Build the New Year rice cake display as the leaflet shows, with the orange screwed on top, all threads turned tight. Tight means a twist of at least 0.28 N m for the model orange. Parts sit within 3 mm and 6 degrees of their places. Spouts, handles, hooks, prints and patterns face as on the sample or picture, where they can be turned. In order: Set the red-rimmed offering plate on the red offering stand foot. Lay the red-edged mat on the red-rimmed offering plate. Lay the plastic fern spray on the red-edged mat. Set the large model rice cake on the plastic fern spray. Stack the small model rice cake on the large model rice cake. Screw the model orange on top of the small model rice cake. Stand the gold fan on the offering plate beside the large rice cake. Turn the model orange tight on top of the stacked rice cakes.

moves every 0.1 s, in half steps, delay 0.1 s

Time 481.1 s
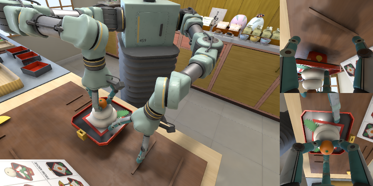C539 R469589339500600500412500452033t500477645i520514645m477513646e406527369 L499611321463593506530518406142t500582647i571459647m427459646e564549373

L542494562500532500500
L526496576500524500500
L512498587
Rt499531481m541478468 L496500590
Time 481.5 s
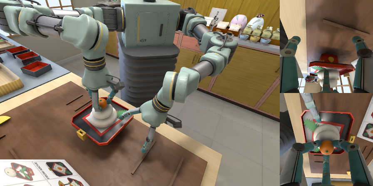C539 R469589339500600500412500452033t500477645i520514645m477513646e405527369 L505611331464593511516518403142t500582647i571459647m429459647e576548373

L484502585
L476506568
L474512554
L480514533
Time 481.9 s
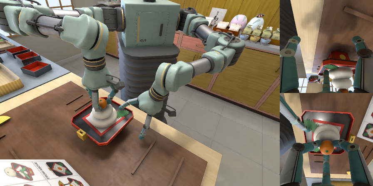C539 R469589339500600500412500452033t500477645i521514645m478513646e405527369 L503611344465593512515518403142t500582647i571459647m429459647e583548374

L488516521
L495514509
L498510505
hold
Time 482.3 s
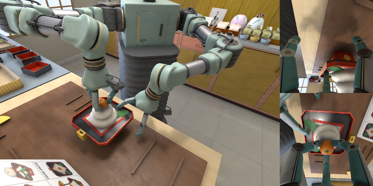C539 R469589339500600500412500452033t500477645i521514645m478513646e406527369 L501614347465593512515518403142t500582647i571459647m429459647e583550374

L502500504
hold
R502502504
hold
Lm501501500
hold
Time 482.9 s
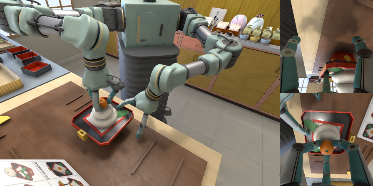C539 R469589339500600500412500452033t500477645i521513645m478513646e406527369 L500615347464593512515518403142t500582647i571459647m428459646e583551374

L501498502
L499500498
hold
Lm502501501
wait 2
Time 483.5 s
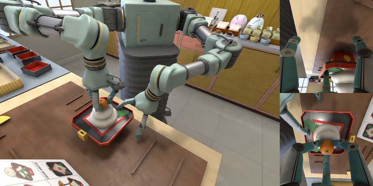C539 R469589339500600500412500452033t500477645i521513645m478513646e406527369 L500615347464593512514518403142t500582647i571459647m429458646e582551374

R502504504 L503498501
R502506504
R502510504 L506500499m502502501
L507500497
R499512503 L509500496
L508500494m502503502
L510500493
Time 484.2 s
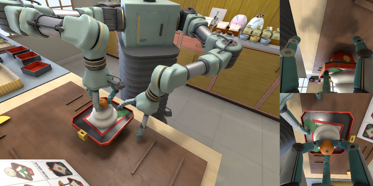C539 R469589339500600500412500452033t500477645i521513645m478514646e406527369 L501615346464593512514518403142t500582647i571459647m428458646e582551374

L509498491
L507498492m504504502
L507498492
Lm505506502
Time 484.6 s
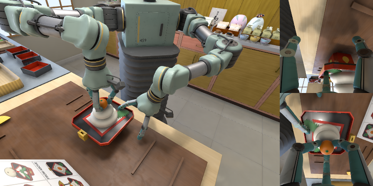C539 R469589339500600499412500452033t500477645i521513645m478513645e406527369 L502615345464593512514518403142t500582647i571459647m427457646e583551374

Lm505506503
Lm505507503
Lm506507503
Lm506508503
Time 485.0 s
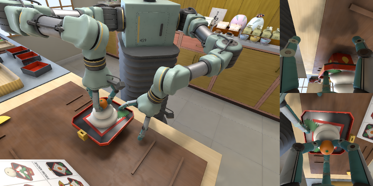C539 R469589339500600499412500452033t500477645i521513645m479513645e406527369 L503615344464593512514518403142t500582647i571459647m427456646e583551374

Lm506508503
R500510504501488502500 Lm506508503
R500510504501466502500 L504500498m506508503
R500510504501436502500 L505500496
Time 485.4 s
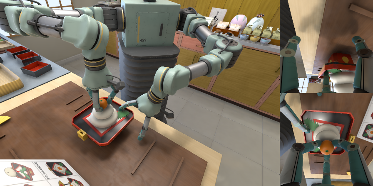C539 R469589339500600499413500451033t500477645i521513645m479514645e406527369 L502615344464593512514518403142t500582647i571459647m428458646e583551374

R498510505501408502500 Lm506508503
R498510505503388501500 L506500495
R498510505503380501500 L505502496
R500510504503384501500 L505502496m506507503
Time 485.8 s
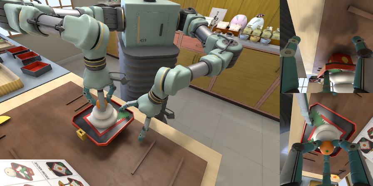C539 R469589339500600499440499420033t500477645i521513645m479514645e406526369 L503615344464592512514518403142t500582647i571459647m429460646e583551374

R500510504501398502500 L505502496
R500510504501424502500 Lm506506504
R500512504500454500500
Lm507506504
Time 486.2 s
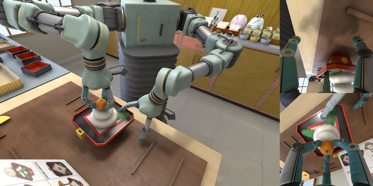C539 R469589339500600499494499400033t500477645i521513645m479514645e406524370 L503615343464592512514519403142t500582647i571459647m428460646e583551374

Lm507506503
R500510504503498501500
hold
hold
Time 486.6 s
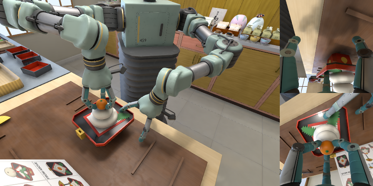C539 R469589339501600499503499400033t500477645i521513645m479514645e406523370 L504615343464592512514519403142t500582647i571459647m429460647e583551375

Rt499530482i462477470m540476469 L504500498m507505503
R500508504 L505496496
R500506504 L506496493
R500504504 L507496490m506505502
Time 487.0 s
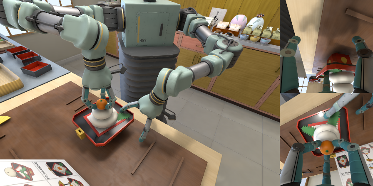C539 R469589339500600499503499400033t500477645i521513645m479514645e406523370 L504615342464592513514519403142t500582647i571459647m429460647e583551375

L508498488
L509498487
L509498487m504504502
L508498488m504503502
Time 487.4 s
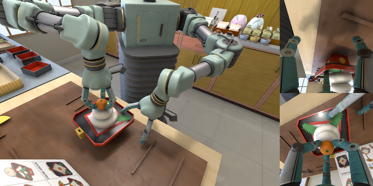C539 R469589339500600500503500400033t500477645i521513645m479514645e406523370 L505615340464592512514519403142t500582647i571459647m431460647e582550374

Lm503503501
L503500497
Lm502503501
hold
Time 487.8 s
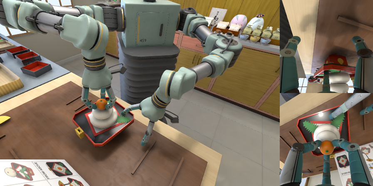C539 R469589339500600500503500400033t500477645i521513645m479514645e406523370 L505614339464593512514519403142t500582647i571459647m431460647e582550374

hold
R500500504 L502500504m502503501
R500498504 L500502504m501503501
R500496504 L498502510
R502494504t499531482i461478470m539476469 L497502512m501502501
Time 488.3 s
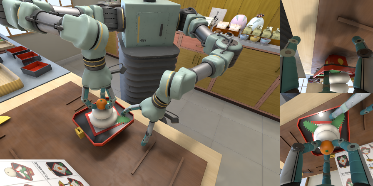C539 R469589339500600500503500400033t500477645i521513645m479514646e406523370 L506615339464593512514519403142t500582647i571459647m430460647e582550374

L493500519
R502494504 L491500524
L488500527
L487500528m503500501
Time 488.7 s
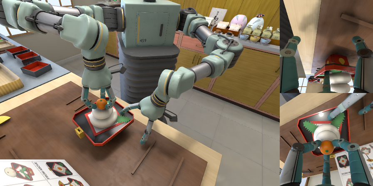C539 R469589339500600500503500400033t500477645i521513646m479513646e406523370 L504615341464592512515519403142t500582647i571459647m428461647e583551374

Rt499531481i461479470m540475468 L485500529
L484500527m503499502
L482500528
L481500526m504499502
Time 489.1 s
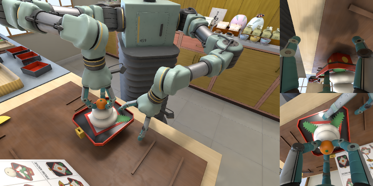C539 R469589339500600500503500400033t500477645i521513646m478513646e406523370 L502615344464592512515519403142t500582647i571459647m428460647e583551375

L479500525
L478500523m505499501
L477500522
L478500519
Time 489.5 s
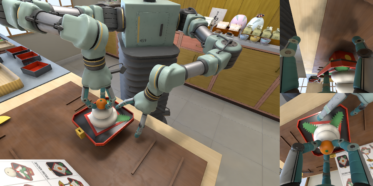C539 R469589340500600500503500400033t500477645i521513645m478513646e406523370 L499615348464592512515519403142t500582647i571459647m429459647e582551374

L483500515
L488500512m503501501
hold
hold
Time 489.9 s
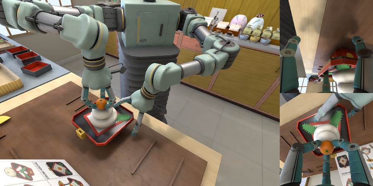C539 R469589339500600500503500400033t500476645i521513645m478513646e406523370 L496615349464592512515519403142t500582647i571459647m430458647e580551374

L498500505m502502500
hold
hold
hold
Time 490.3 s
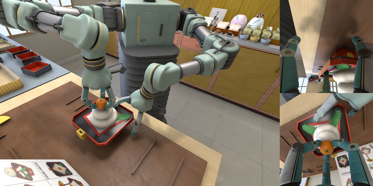C539 R469589339500600500503500400033t500477645i521513645m478513646e406523370 L496615350464592512515519403142t500582647i571459647m430459646e580551374

L504486500m502501501
R502496504 L511474495
L536464472499502498500m501501502
L561464450500504500500m499500500
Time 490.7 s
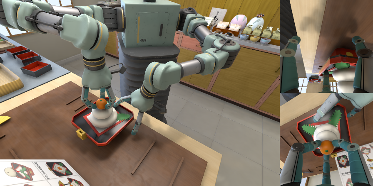C539 R469589339500600500503500400033t500477645i521513645m478513646e406523370 L496613349464593512514518403142t500582647i571459647m431460647e580550374

L584474424500508500500m498500500
L592484409500510500500
L586496405500512500500
L574506413500512500500
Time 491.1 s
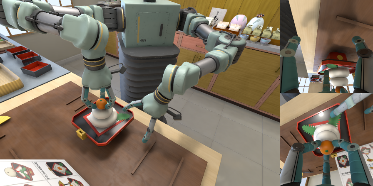C539 R469589339500600500503500400033t500477645i521513645m478513646e406523370 L509610336465593514510519402142t500582647i571459647m429459647e583546374

L548522438500510500500
L525532464498508501500
L504532489497506499500
L493522508
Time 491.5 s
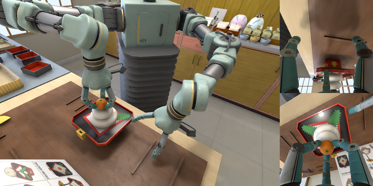C539 R469589339500600500503500400033t500477645i521513645m478513646e406523370 L516613326466592516505519402142t500582647i571459647m429459647e579547374

L491510519499498498500
Rt499531482i462479471m540476469 L495502533500492500500
L502498543500486500500
L504498556500482500500m500499499
